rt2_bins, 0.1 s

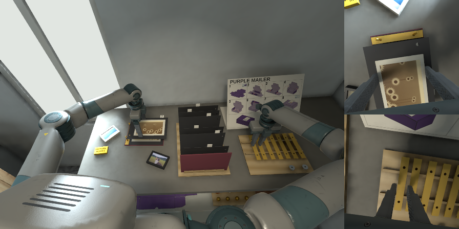R 508 -597 57, 0 0 -100, -11 -99 0, 26. L 709 2 82, 0 0 -100, 99 -17 0, 114. Base. Camera 19 -142 907, 67 -3 -74, -12 -99 -6

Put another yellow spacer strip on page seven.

0 128 129 122 128 128 128 204 130 137 126 128 128 128 54 128 128 128
